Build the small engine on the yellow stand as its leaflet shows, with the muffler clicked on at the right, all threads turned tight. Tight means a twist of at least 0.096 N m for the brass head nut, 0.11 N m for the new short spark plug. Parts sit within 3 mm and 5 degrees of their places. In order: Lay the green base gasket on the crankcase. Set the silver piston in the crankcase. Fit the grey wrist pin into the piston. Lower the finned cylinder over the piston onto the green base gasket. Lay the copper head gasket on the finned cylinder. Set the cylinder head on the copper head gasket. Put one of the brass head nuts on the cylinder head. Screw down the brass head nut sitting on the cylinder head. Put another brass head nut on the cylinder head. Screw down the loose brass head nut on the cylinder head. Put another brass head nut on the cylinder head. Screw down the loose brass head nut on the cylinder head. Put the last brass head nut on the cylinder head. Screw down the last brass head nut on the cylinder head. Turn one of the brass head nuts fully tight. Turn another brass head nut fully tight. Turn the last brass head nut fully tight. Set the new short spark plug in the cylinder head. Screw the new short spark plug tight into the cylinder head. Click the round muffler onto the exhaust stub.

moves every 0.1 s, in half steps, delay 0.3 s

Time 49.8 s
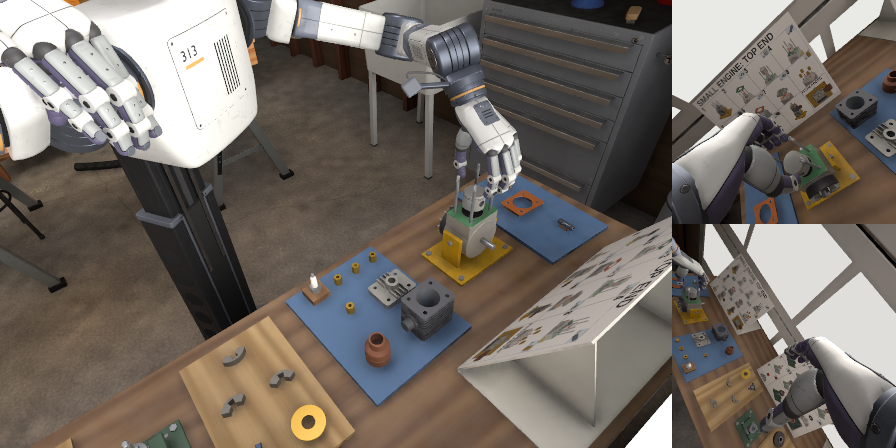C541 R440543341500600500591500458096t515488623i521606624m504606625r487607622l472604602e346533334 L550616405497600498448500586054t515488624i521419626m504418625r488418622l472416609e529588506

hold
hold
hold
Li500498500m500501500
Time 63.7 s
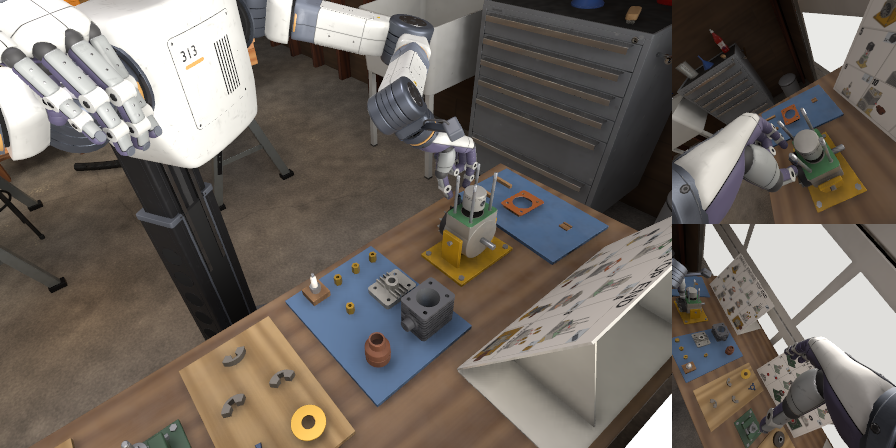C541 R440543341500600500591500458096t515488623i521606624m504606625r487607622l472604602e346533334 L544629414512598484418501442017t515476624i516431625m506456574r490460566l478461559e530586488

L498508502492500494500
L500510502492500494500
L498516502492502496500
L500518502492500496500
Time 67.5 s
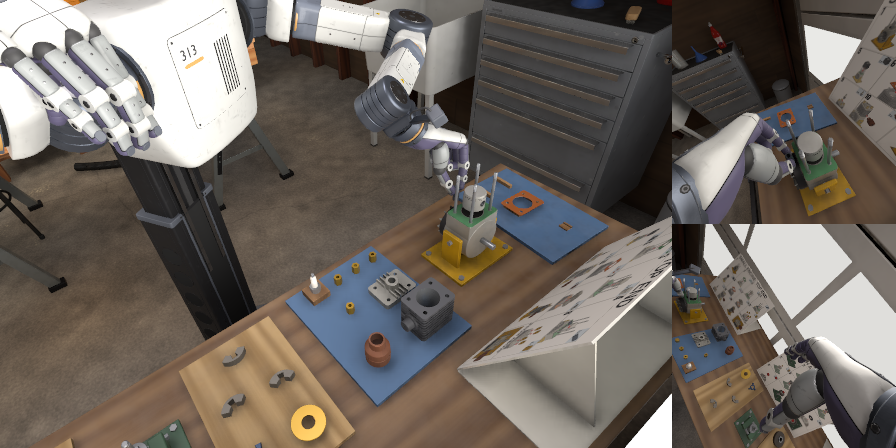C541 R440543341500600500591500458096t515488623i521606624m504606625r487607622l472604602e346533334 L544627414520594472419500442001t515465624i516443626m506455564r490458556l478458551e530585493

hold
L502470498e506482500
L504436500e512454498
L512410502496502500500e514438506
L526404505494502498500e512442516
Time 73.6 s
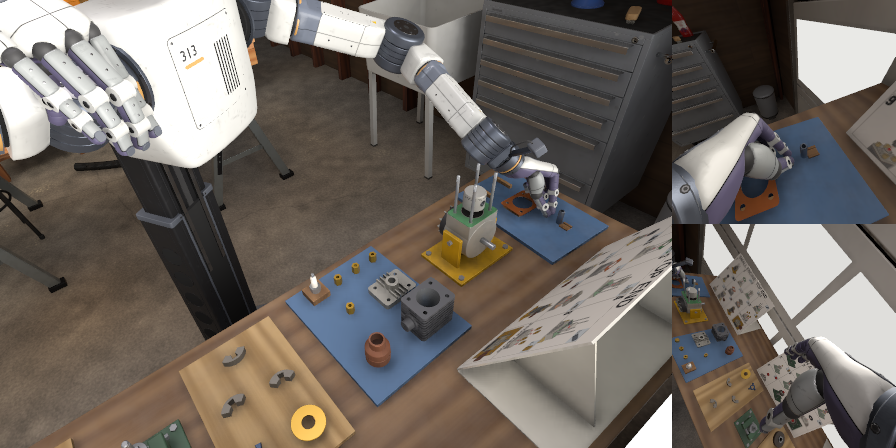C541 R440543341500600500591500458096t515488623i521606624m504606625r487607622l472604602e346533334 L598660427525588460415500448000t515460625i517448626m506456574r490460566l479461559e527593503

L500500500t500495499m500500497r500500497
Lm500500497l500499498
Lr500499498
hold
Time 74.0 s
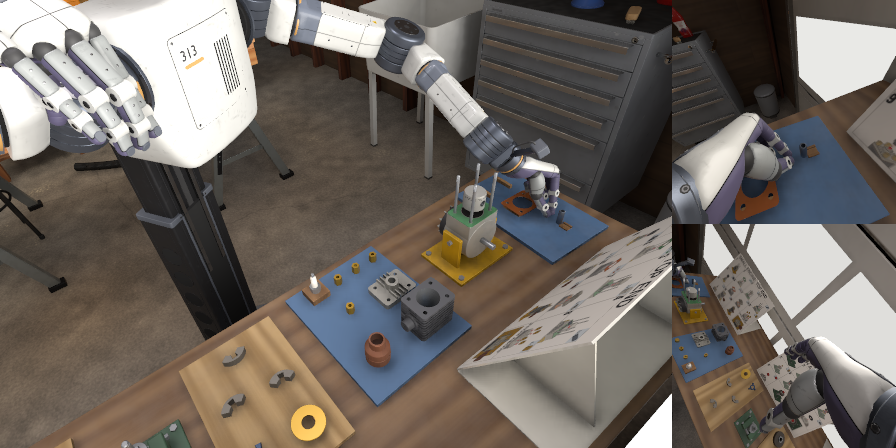C541 R440543341500600500591500458096t515488623i521606624m504606625r487607622l472604602e346533334 L598660427524589461415500447000t515460624i517449625m506456570r490460562l479461556e527593502

L498486502t500497498i500503499
L496458506502504498500t500503499i499496500m500500502r500500502l500500502
L496430506510514494500t500511500i499487501m500500505r500501504
L498414500520528489500t500514500i498484500m500500505r500501505e513450526
L502410492528540485500m500500502r500500502l500500502e513444522
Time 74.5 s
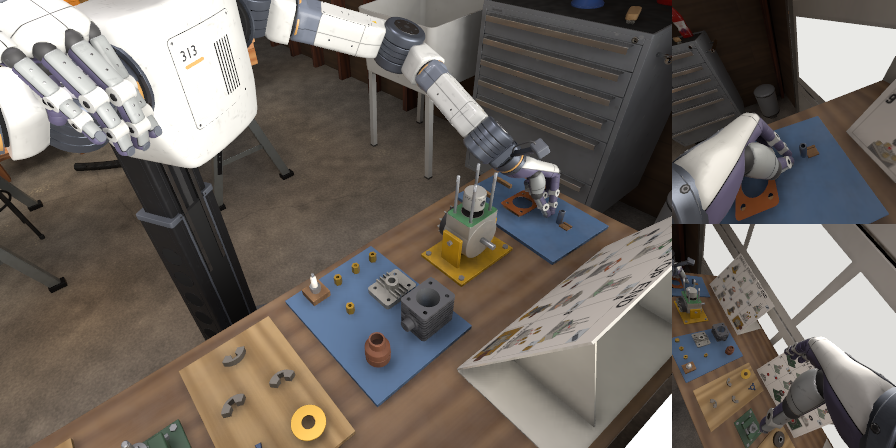C541 R440543341500600500591500458096t515488623i521606624m504606625r487607622l472604602e346533334 L598658427524589461415500448000t515460624i517449626m506456569r490459561l479460555e528592504

L502416490530544483500t500505500m500500501r500500501e512446518
L502424488530546483500
L502438490530544483500i500499500l500501501
L502458490530544483500
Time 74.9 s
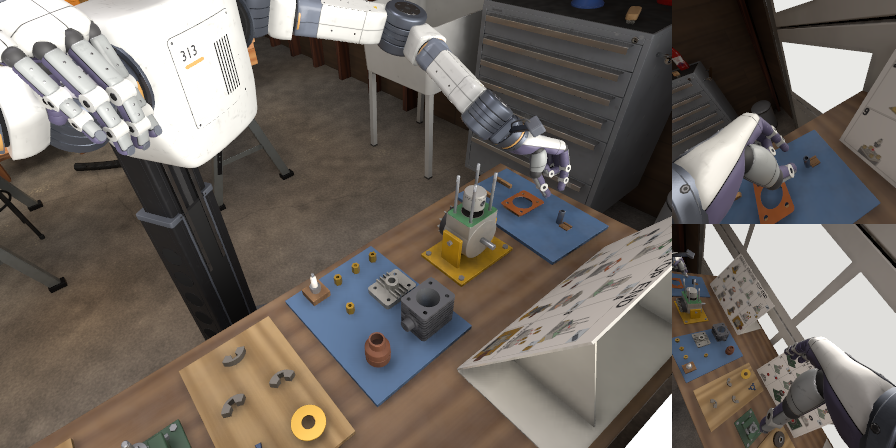C541 R440543342500600500591500458096t515488623i521606624m504606625r487607622l472604602e346533334 L598641427524592470406514468014t515474624i515434626m506456573r490460565l478460558e530581509

L502474490530544483500
L502488492530544483500
L502494490530544483500e502478506
L502500490530544483500e502478504
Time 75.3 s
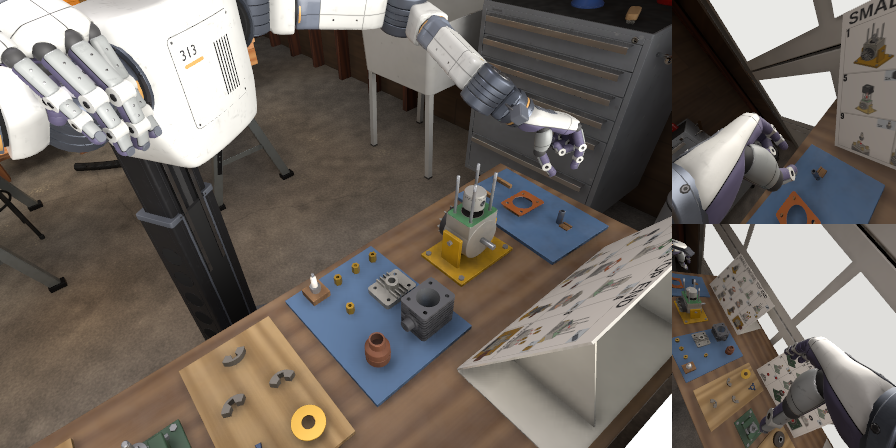C541 R440543342500600500591500458096t515488623i521606624m504606625r487607622l472604602e346533334 L599630425529594484405530508015t515474624i515432626m506456574r490460566l478461559e531574511

L502500490530544483500e502478502
L500504492530546483500e502480502
L500506492530546483500e502480500
L500514492530544483500e502480496
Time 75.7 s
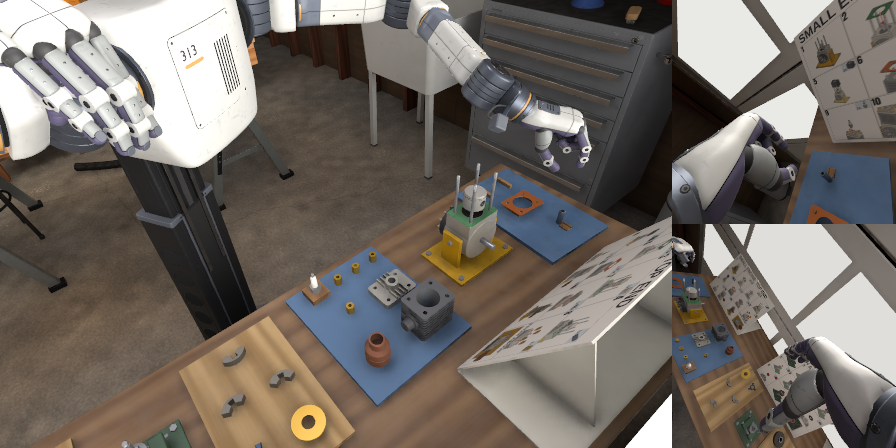C541 R440543341500600500591500458096t515488623i521606624m504606625r487607622l472604602e346533334 L599629424537593495417536544015t515474624i515432626m506456574r490460566l478461559e531570512

L502524490530544483500
L502536490530544483500
L500548492530544483500
L500558494530544483500
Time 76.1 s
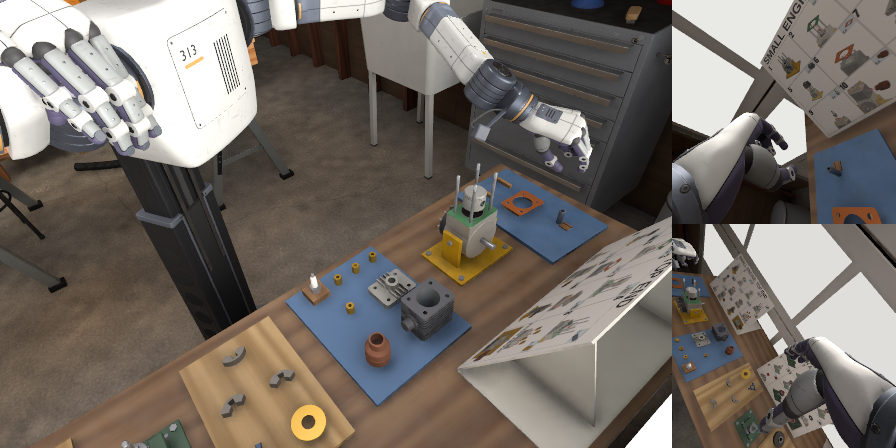C541 R440543342500600500591500458096t515488623i521606624m504606625r487607622l472604602e346533334 L600631422548588501441531574015t515474624i515432626m506456574r490460566l478461559e532566511

L500568494530544483500
L500568494528540485500
L500556494522532489500
L502538496514522492500
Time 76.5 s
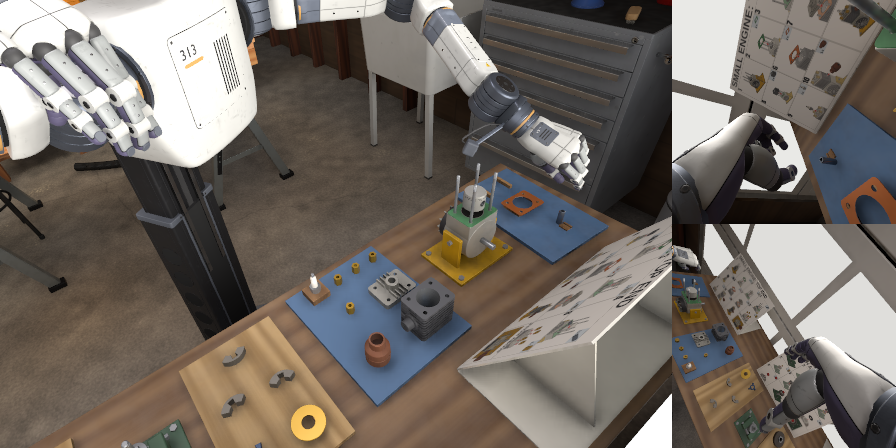C541 R440543341500600500591500458096t515488623i521606624m504606625r487607622l472604602e346533334 L601641421558582503467520592015t515474624i515432626m506456574r490460566l478461559e533568507

L500518498506510496500
hold
hold
hold
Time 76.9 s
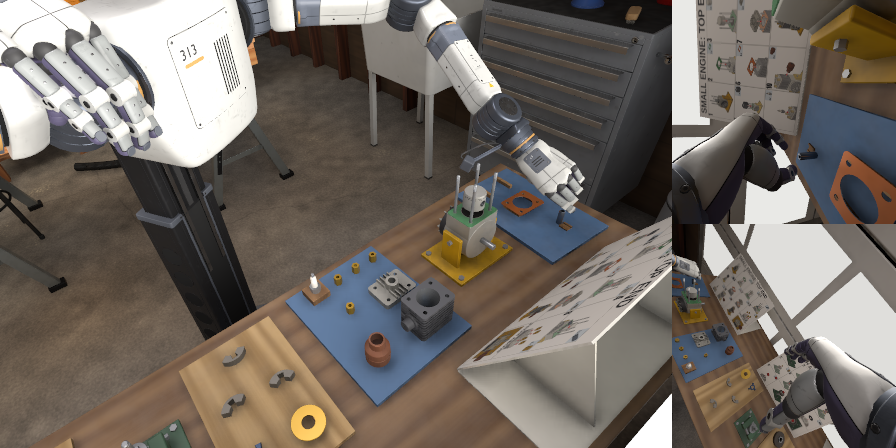C541 R440543341500600500591500458096t515488623i521606624m504606625r487607622l472604602e346533334 L601651420564576502488507599015t515474624i515432626m506456574r490460566l478461559e533570502

L500510500t500498500i500502500
L500518500t501494499i501506499m500500499r500500499l501500499
L500524502t500498500i500502500m500500501r499500500l501500500
L500520500t500495499i500505499m500500499r500500499
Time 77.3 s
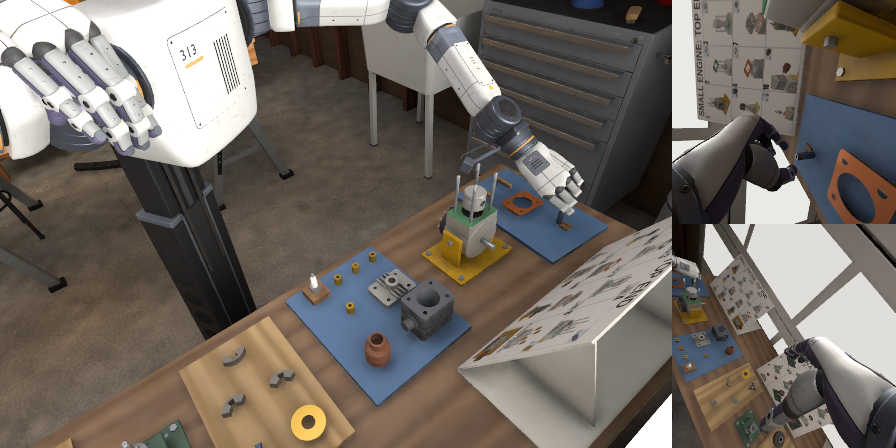C541 R440543341500600500591500458096t515488623i521606624m504606625r487607622l472604602e346533334 L601652420564576502488508599014t515474624i515433626m506456574r490460566l478461559e533571502

L500518502t500501500i499500500m500500501r500500501l500500501
L500512500t500496499i500505499m500500499r500500499l500500499
L500508500t500501500i500500501m500500501r500500501l500500501
Lt501496499i501504499m500500499r500499499l500500499
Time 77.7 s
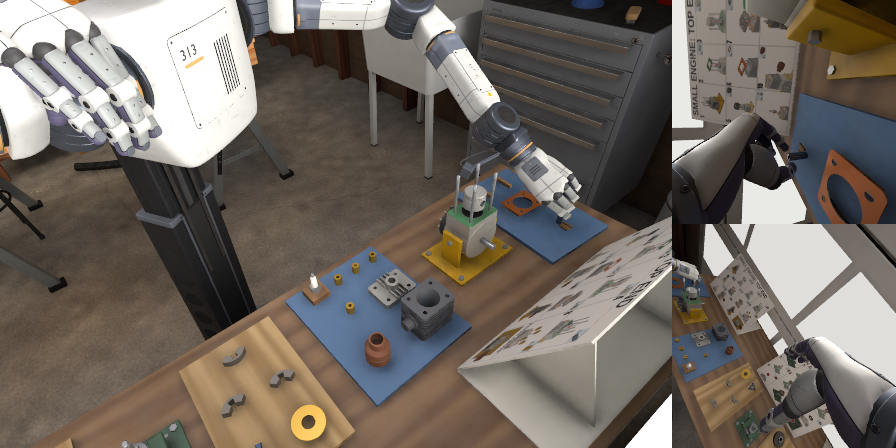C541 R440543342500600500591500458096t515488623i521606624m504606625r487607622l472604602e346533334 L601656420564576502488508599008t515469624i515437625m506456574r490460565l479461559e532575502

Lt500502501i500497500m500500501r500500501l500500501
hold
Lt500499501i500501501
Lt500496501i500502501
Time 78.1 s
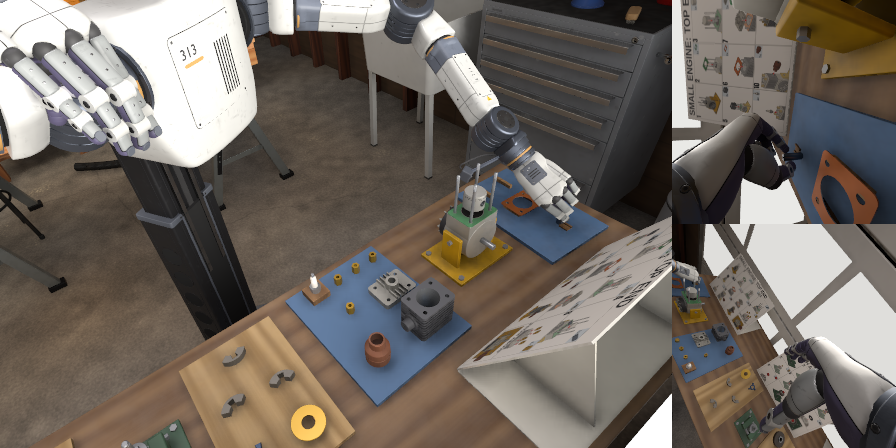C541 R440543341500600500591500458096t515488623i521606624m504606625r487607622l472604602e346533334 L601657420564576502488508599005t515468623i516440625m506456573r490460565l479461559e532576502

Lt500495500i500503500
Lt500495500i500505500
Lt500495500
Lt500499499i500502499
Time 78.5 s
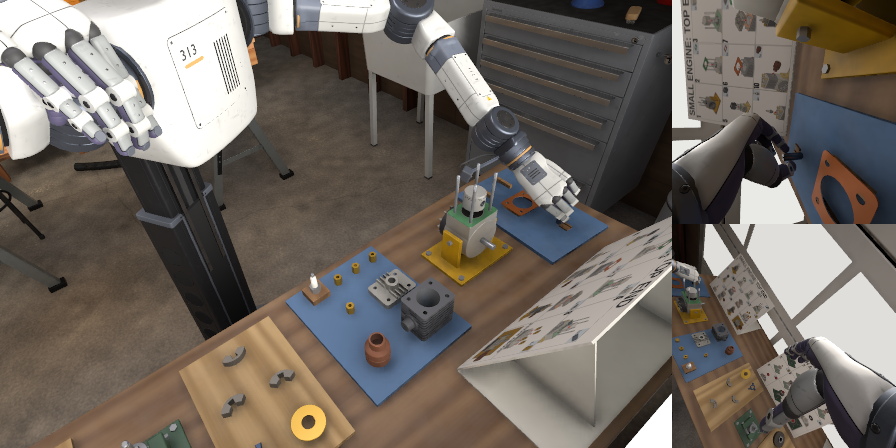C541 R440543341500600500591500458096t515488623i521606624m504606625r487607622l472604602e346533334 L601657420564576502488508599003t515466625i516440626m506456574r490460566l479461560e532576502

Lt500494498i501505498m500500499r500500499l500500499
L500502500t501490496i502509496m500500497r500500497l501500497
Lt501488496i502510496
Lm500500497r500500497l501499497
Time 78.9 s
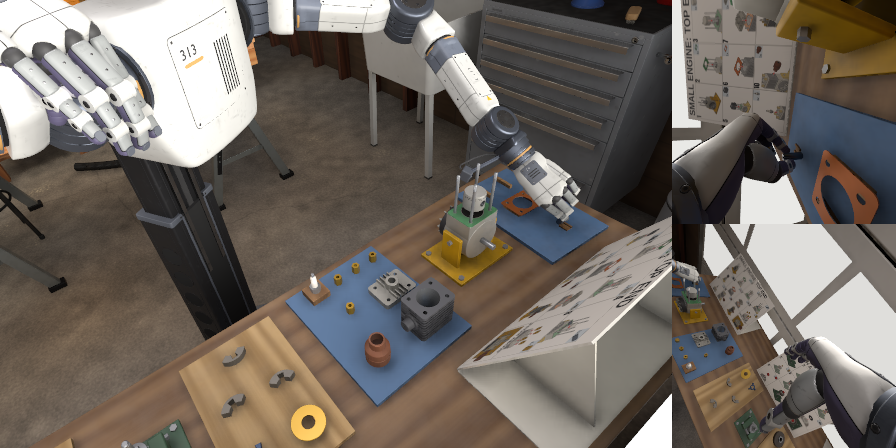C541 R440543341500600500591500458096t515488623i521606624m504606625r487607622l472604602e346533334 L601657420564576502488508599001t515465624i516441625m506456574r490460566l479461560e532576502

Li501510497m500500497r500500497l501500497
Lm500500497r500500497l500500498
Lm500500497r500500497l500500498
L500498500
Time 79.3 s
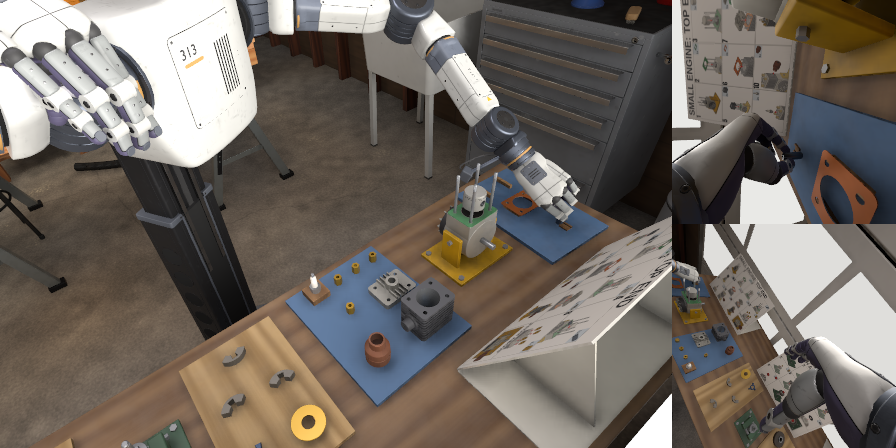C541 R440543341500600500591500458096t515488623i521606624m504606625r487607622l472604602e346533334 L601657420564576502488508599000t515464624i516442625m506456570r490460562l479460556e532576502

L500490500m500500497r500499497l500499498
L500482500
L500478500m500500497l500499498
L498480500m500500497r499499499
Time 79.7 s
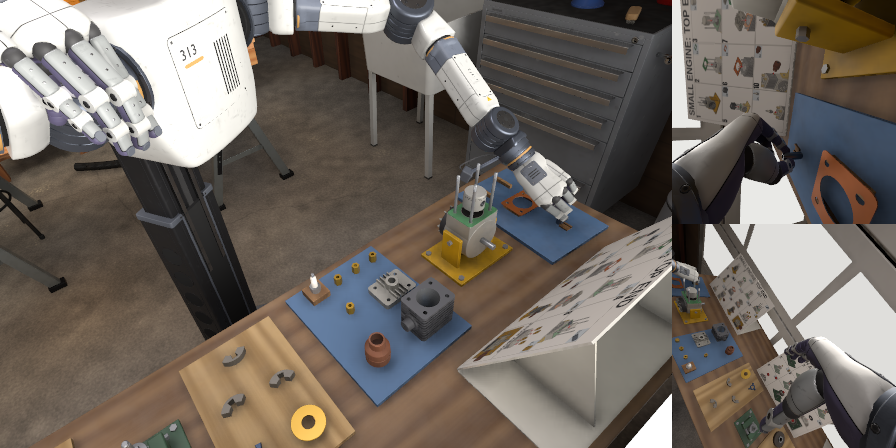C541 R440543341500600500591500458096t515488623i521606624m504606625r487607622l472604602e346533334 L601657420564576502488508599000t515464624i516442625m507456568r491460559l479460554e532575502

L500486500
hold
Lt502489497m500499499r500499499l500499499
hold
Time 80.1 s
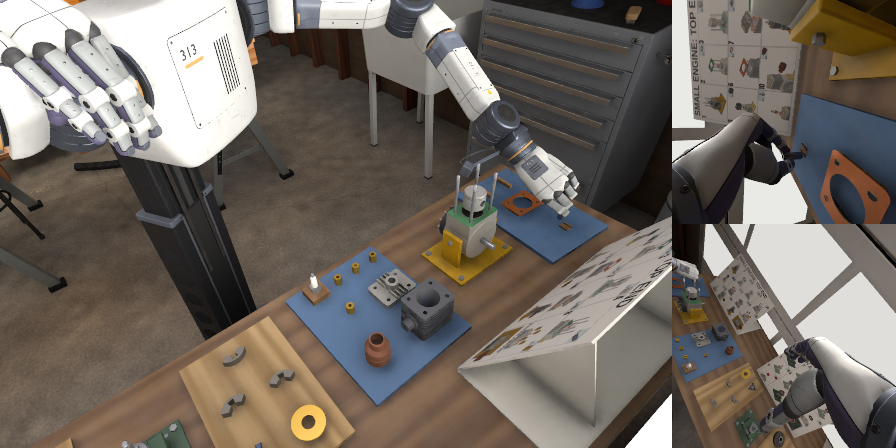C541 R440543341500600500591500458096t515488623i521606624m504606625r487607622l472604602e346533334 L601652420565576502488508599000t515464624i516442625m507456564r490459557l478459552e533572503

L500496500
L500470500
L500440500e504438504
L498412500498498500500
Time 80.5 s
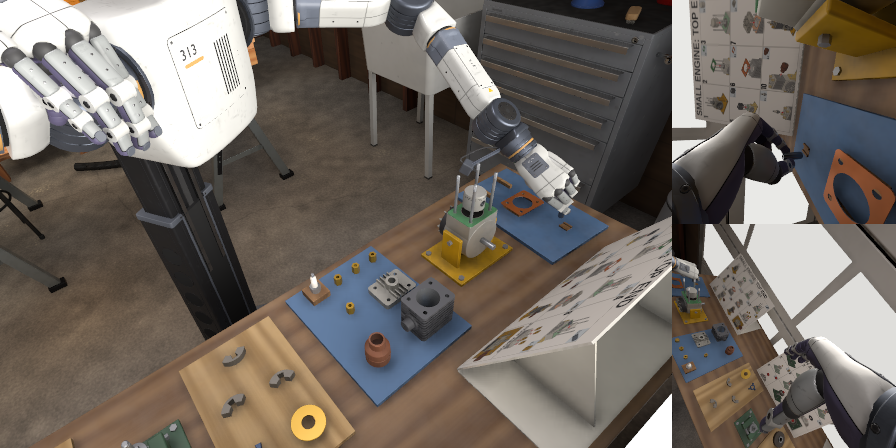C541 R440543341500600500591500458096t515488623i521606624m504606625r487607622l472604602e346533334 L601652420564576502488508599000t515464624i516442625m507455563r490458556l478458551e533572503

L494402502496496502500
L484398502490488506500
L472402503480480509500
L460430505470472515500
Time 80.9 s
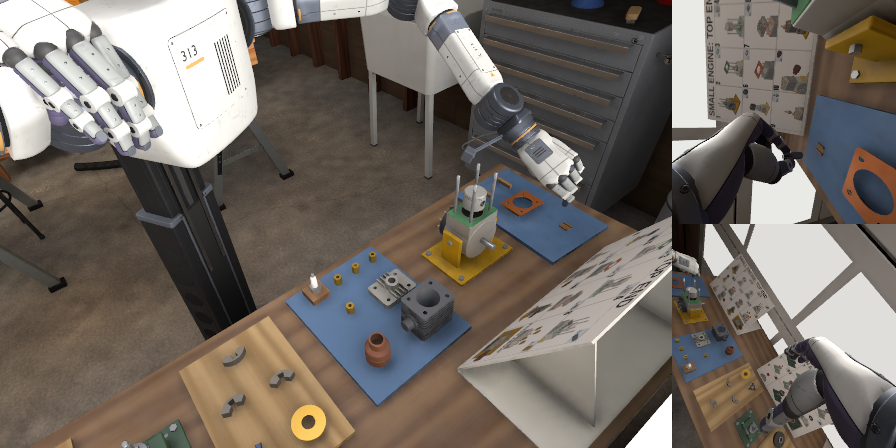C541 R440543341500600500591500458096t515488623i521606624m504606625r487607622l472604602e346533334 L601639420565576501487509599000t515464624i516442625m507455563r490458556l478458551e533558505

L454460507464466517500e491524556
L452484507463464519500
L450494505462462517500
L450500507462462517500
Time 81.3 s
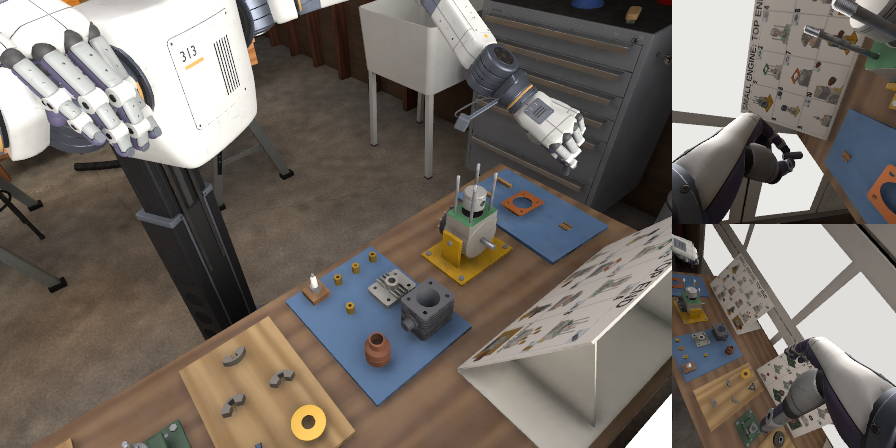C541 R440543341500600500591500458096t515488623i521606624m504606625r487607622l472604602e346533334 L594622421558581498471523593000t515464624i516442625m507455563r490458556l478458551e531554515

L450500507462462517500
L452498507462464517500
L450500507460464517500
L450502507459464519500e492536512
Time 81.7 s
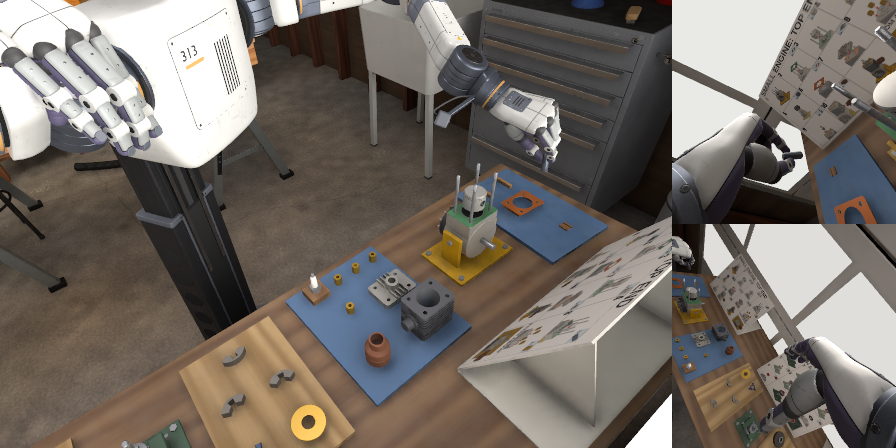C541 R440543341500600500591500458096t515488623i521606624m504606625r487607622l472604602e346533334 L582621422548587488442542570000t515464624i516442625m507455563r490458556l478458551e529565523

L448502507461462519500
L448500507461462519500
L448502507462464517500
L450502507462464517500
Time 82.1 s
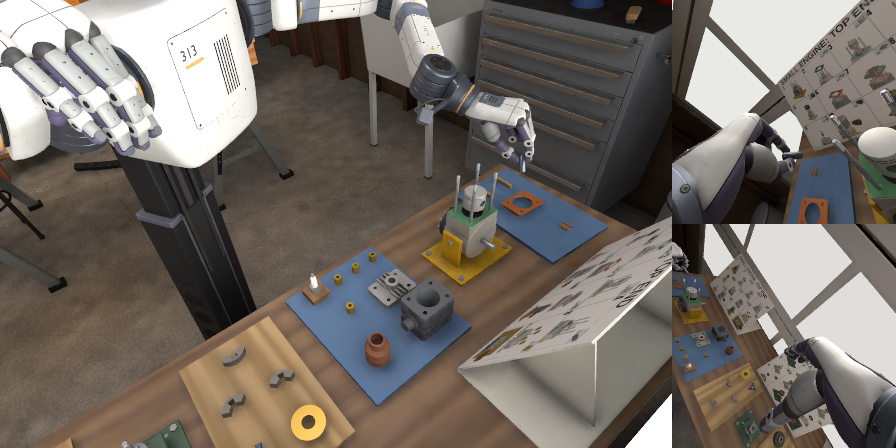C541 R440543342500600500591500458096t515488623i521606624m504606625r487607622l472604602e346533334 L573621423543587477424549543000t515464624i516442625m507455563r490458556l478458551e527573526

L448502507461464519500e496532488
L448502507461462519500
L448502505464462517500
L448504505464464517500
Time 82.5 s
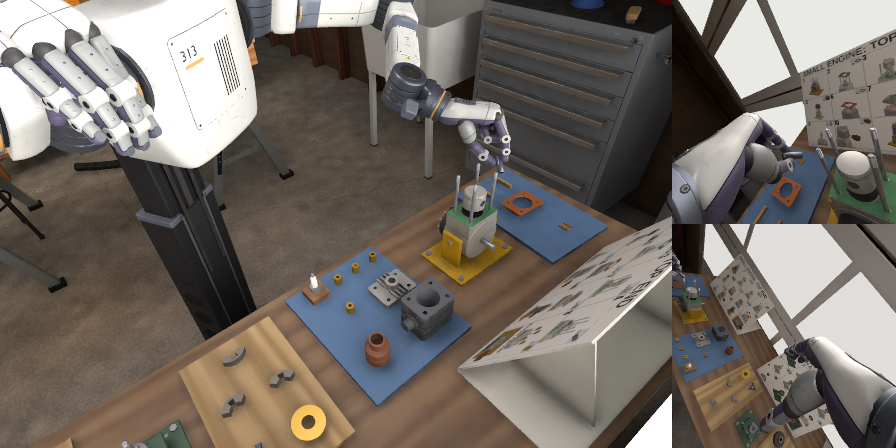C541 R440543342500600500591500458096t515488623i521606624m504606625r487607622l472604602e346533334 L560621424539584462410544503000t515464624i516442625m507455563r490458556l478458551e526580525

L448502505462464517500
L448504507461464519500e493542472
L446504507461464519500e493542470
L446504505462464517500e491546468
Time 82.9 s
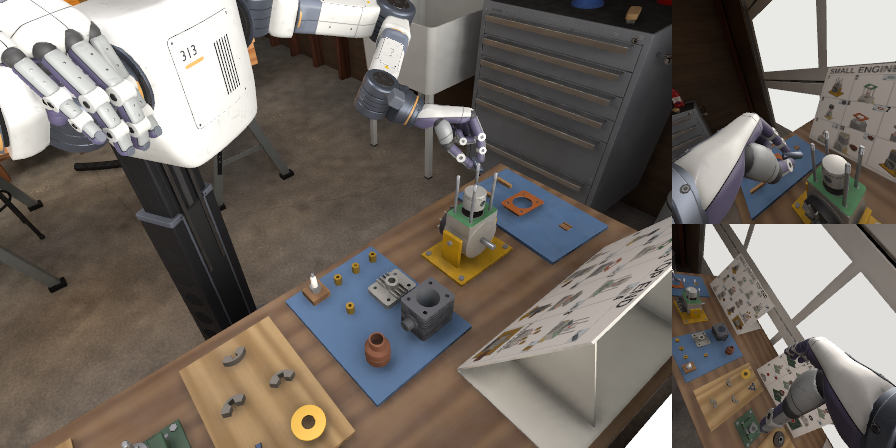C541 R440543341500600500591500458096t515488623i521606624m504606625r487607622l472604602e346533334 L551621424541578452409531473000t515464624i516442625m507455563r490458556l478458551e524589521

L450508501464464517500e485554466
L476528485474474513500e475564467
L505546470486486506500e467568471
L523542461496496502500e473556471
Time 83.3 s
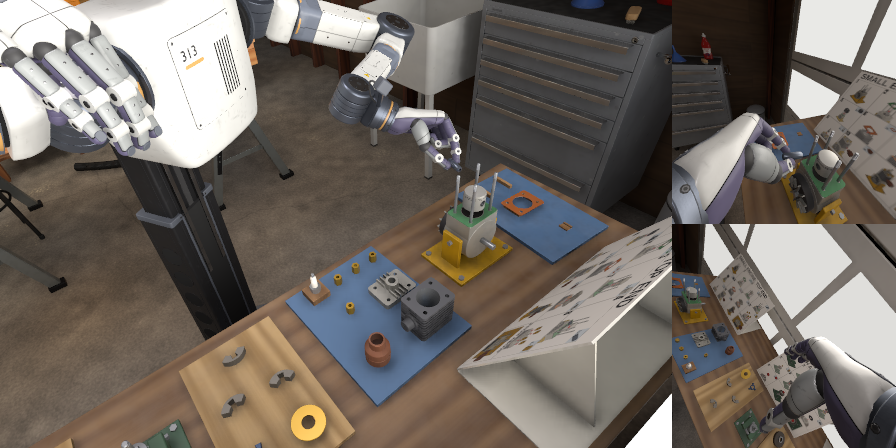C541 R440543341500600500591500458096t515488623i521606624m504606625r487607622l472604602e346533334 L539622425546567442419505441000t515464624i516442625m507455563r490458556l478458551e522599515

L527522459
L519506472
hold
L500500500
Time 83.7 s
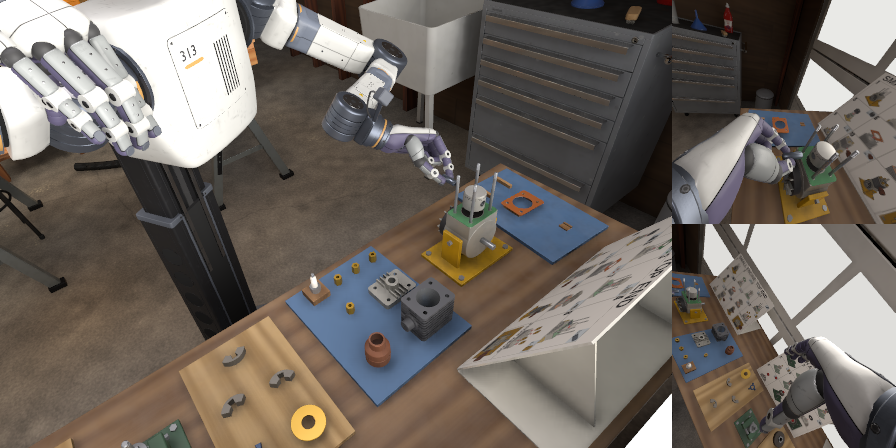C541 R440543342500600500591500458096t515488623i521606624m504606625r487607622l472604602e346533334 L542629418548565441423499437000t515464624i516442625m507455563r490458556l478458551e517610509

hold
hold
hold
L500502498
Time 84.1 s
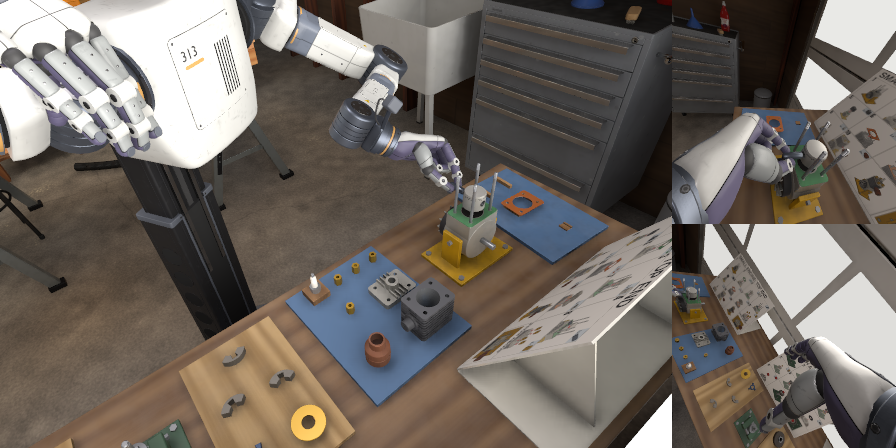C541 R440543341500600500591500458096t515488623i521606624m504606625r487607622l472604602e346533334 L543629417548565441423499437000t515464624i516442625m507455563r490458556l478458551e518610508

L500502496
L502500494
L504500494
L504500496
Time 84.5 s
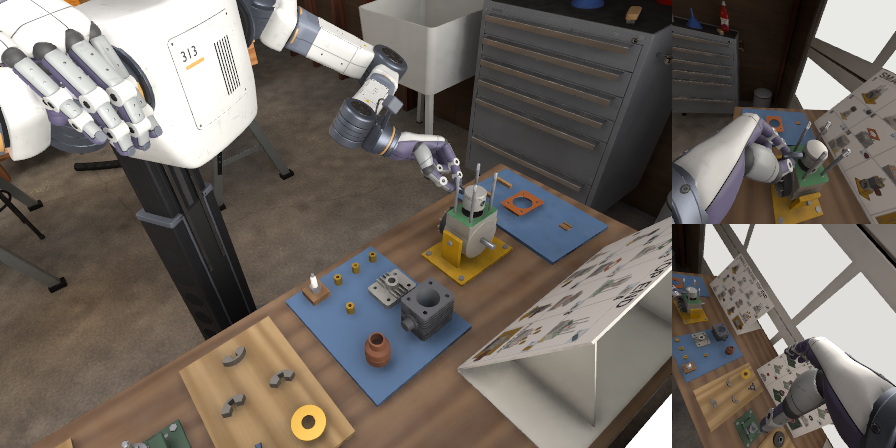C541 R440543341500600500591500458096t515488623i521606624m504606625r487607622l472604602e346533334 L543629416548565441423499437000t515464624i516442625m507455563r490458556l478458551e518610508

L502500496
hold
hold
hold
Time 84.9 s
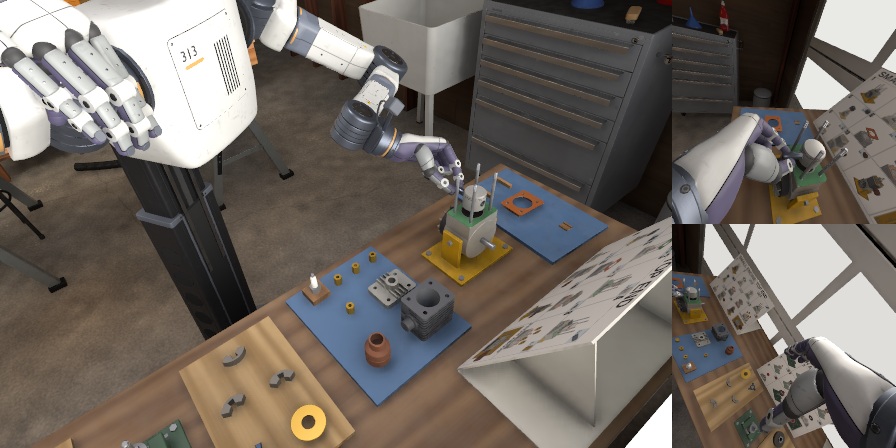C541 R440543341500600500591500458096t515488623i521606624m504606625r487607622l472604602e346533334 L543629415548565441423499437000t515464624i516442625m507455563r490458556l478458551e518610507

L502500498500498500500
L504500494
L506498492
L506500490
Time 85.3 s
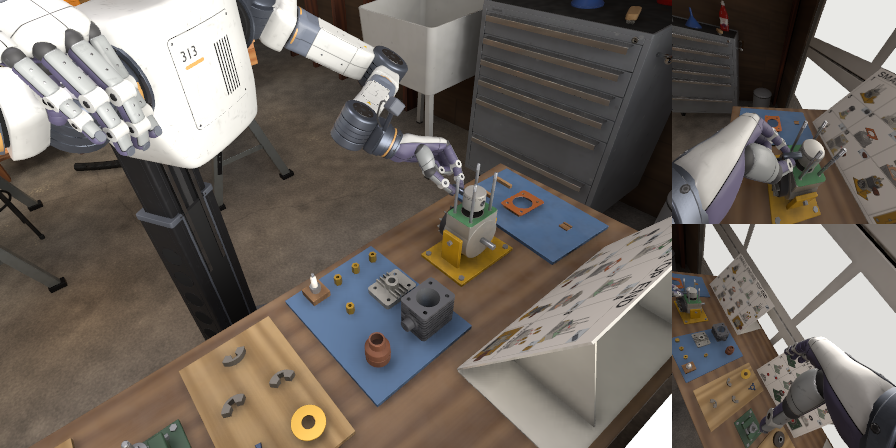C541 R440543341500600500591500458096t515488623i521606624m504606625r487607622l472604602e346533334 L543629415548565441423499437000t515464624i516442625m507455563r490458556l478458551e518610506

L506500490
L504500492
L506498492
L506500492
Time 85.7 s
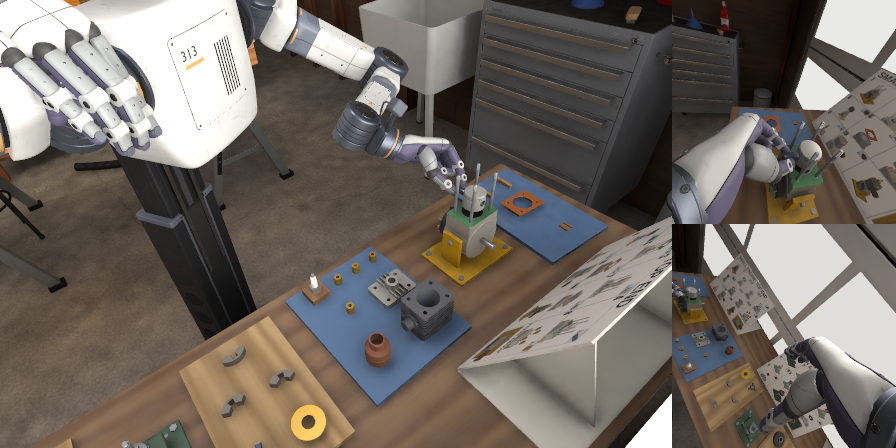C541 R440543341500600500591500458096t515488623i521606624m504606625r487607622l472604602e346533334 L545629413548565441423499436000t515464624i516442625m507455563r490458556l478458551e518610505

hold
hold
hold
Lt500492497i501508497r500499500
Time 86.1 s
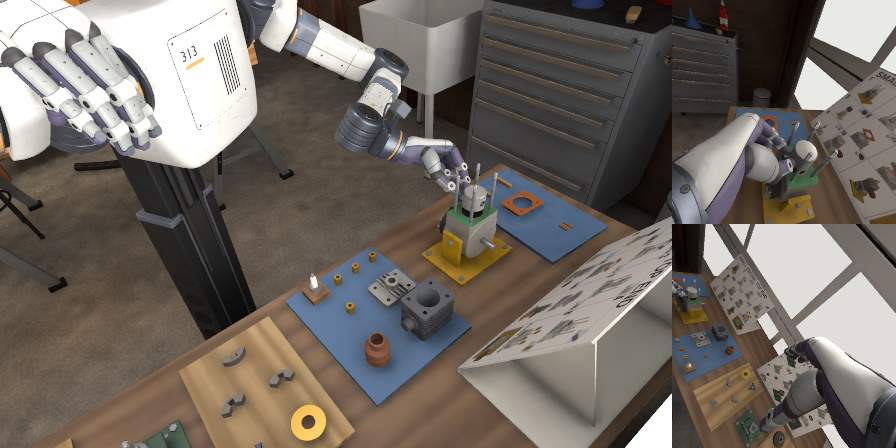C541 R440543341500600500591500458096t515488623i521606624m504606625r487607622l472604602e346533334 L546629412548565441423499436000t515464624i516442625m507455563r490458556l478458551e518610503

Lt500497499i500503499
Lt500501500i500499500r500501500
Lt501503500i500497500r500501500
Lt501504500i500496500
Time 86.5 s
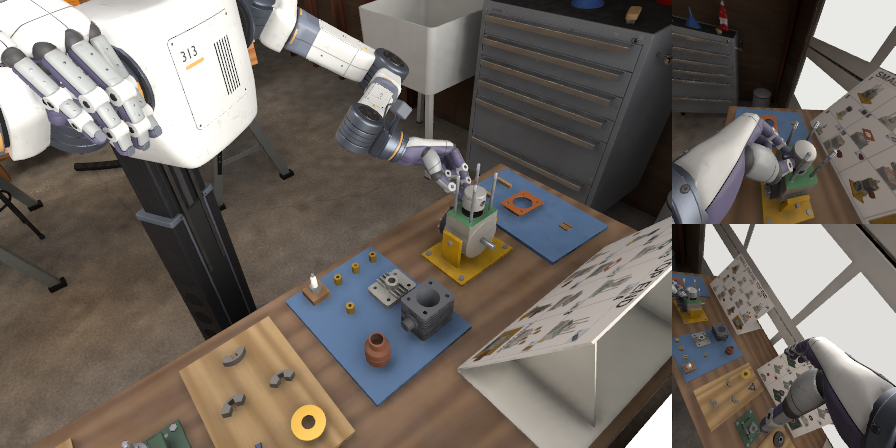C541 R440543341500600500591500458096t515488623i521606624m504606625r487607622l472604602e346533334 L546629412548565441423499436001t515465624i516441625m507455563r490457556l478458551e518610503

Lt500503500
Lt500503500m500500502r500501502l500501501
Lm500499504r500502503
Lr500501502l500501501
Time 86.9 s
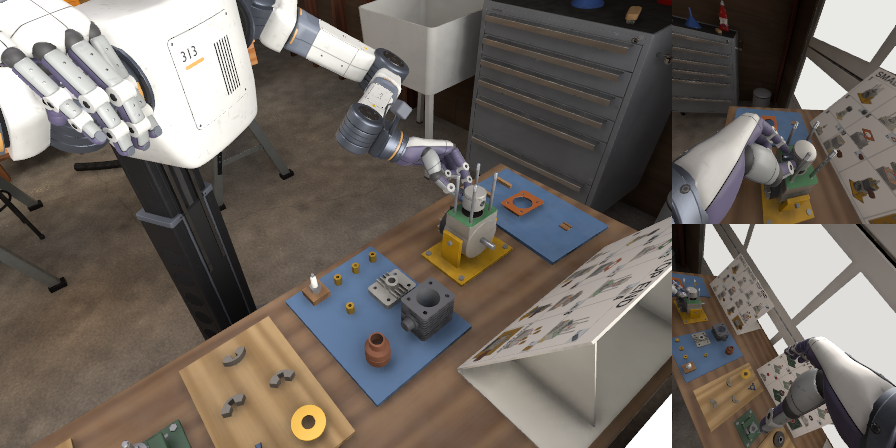C541 R440543341500600500591500458096t515488623i521606624m504606625r487607622l472604602e346533334 L546629412548565441423499436007t516468624i516437625m507455563r490459556l478458551e518610503

Lm500500502r500500502l500500501
Lt499502500m500501501l501500501
Ll501500501
Lm500501501r500500501l500500502
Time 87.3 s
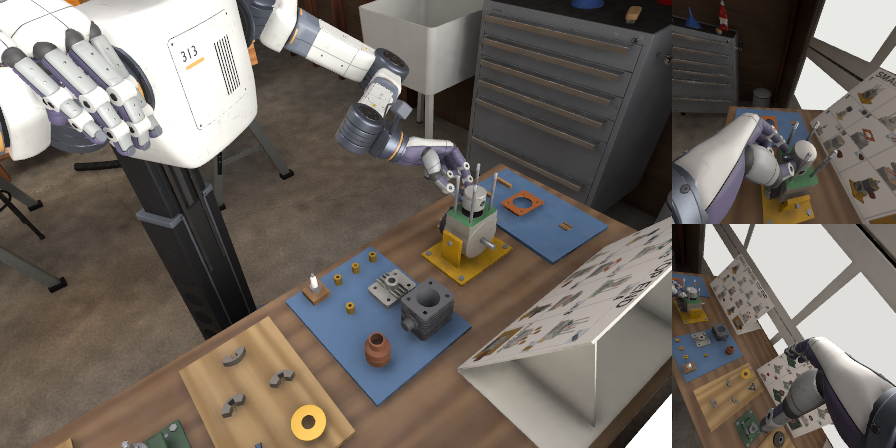C541 R440543342500600500591500458096t515488623i521606624m504606625r487607622l472604602e346533334 L546629412548565441423499436008t515469624i516437625m507455567r490460560l478459553e518610504

L498500502t500506501i499497500m500501503r500500502l501502502
L492500512t500506501m500502504l501502503
L483500522500504500500t500506501m499501504r500500502l501501503
L482500518502510500500t500503500m499501503r500500502l500501503
L486500508504516502500t500499500m500500502r500500502l500500502e503486524
L488498502506518502500m500499502r500500502l500500502e507482522
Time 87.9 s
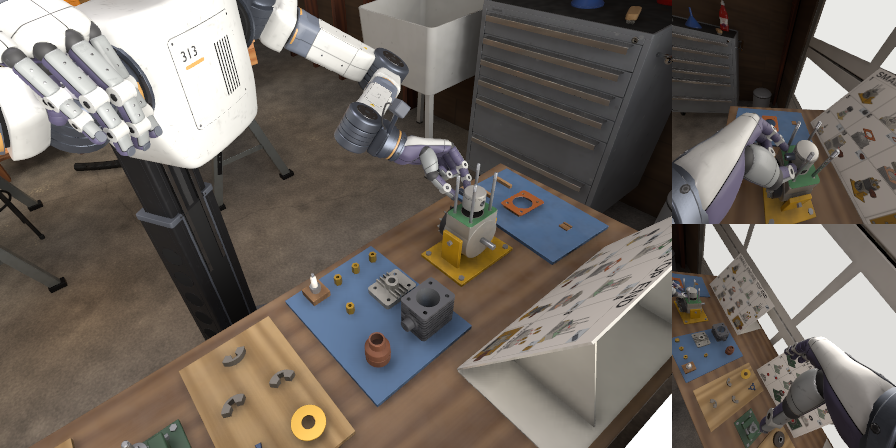C541 R440543341500600500591500458096t515488623i521606624m504606625r487607622l472604602e346533334 L544629414548565440423499437014t515474625i515434625m507457571r490460562l479461556e518610506

L490498500506520502500r500500502
L490500498506520502500r500500502
L492500498506518502500m500500501l500500501
L496498496504516502500
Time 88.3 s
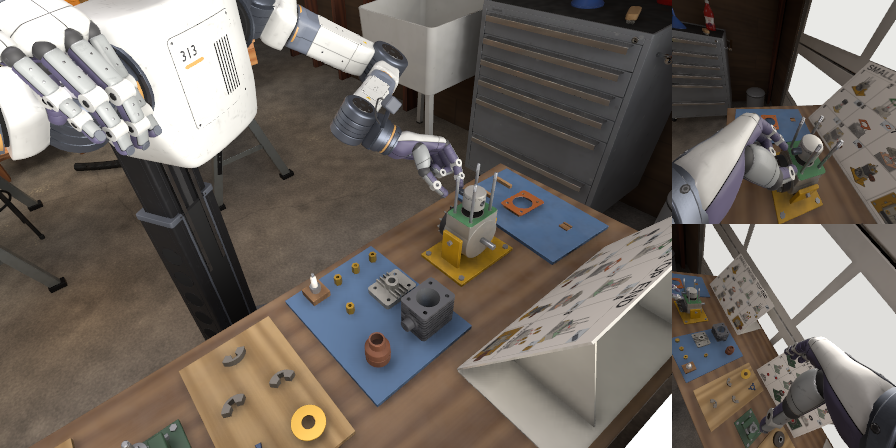C541 R440543341500600500591500458096t515488623i521606624m504606625r487607622l472604602e346533334 L541629415539567437415500447013t515474625i515434625m506457573r490460565l479461559e518607511

L500498490504512502500
L506498486
L508500484
L508500486500502500500
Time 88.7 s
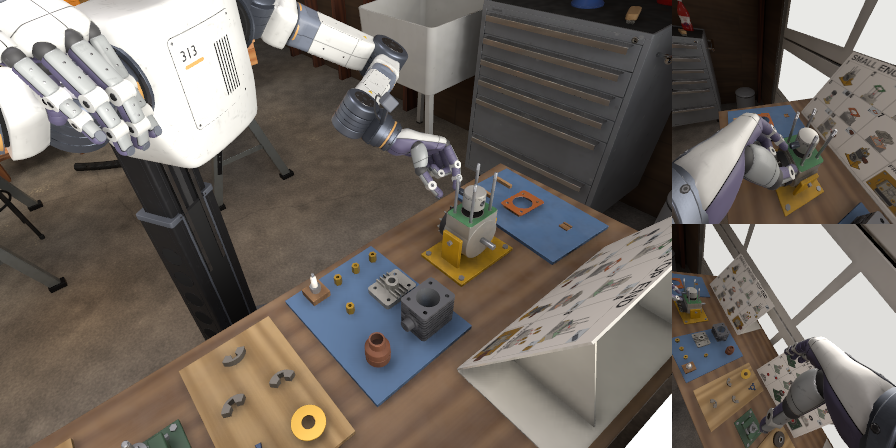C541 R440543342500600500591500458096t515488623i521606624m504606625r487607622l472604602e346533334 L540629414531570436410500457013t515473625i515434625m506457574r490460566l479461559e519605514

L508500488
L508500490
L508500490
L506500492
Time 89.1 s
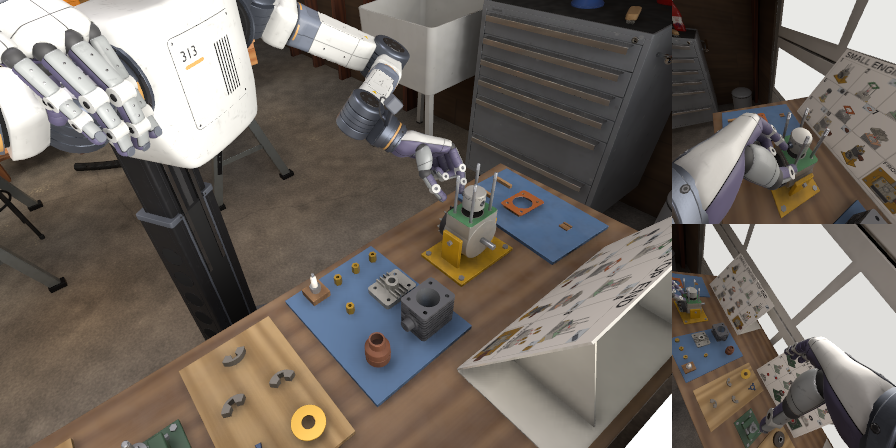C541 R440543341500600500591500458096t515488623i521606624m504606625r487607622l472604602e346533334 L541629411530571436409500458013t515473625i515434625m506457574r490460566l479461559e520605512

hold
hold
L490494514e502492510
L481488528e499490522
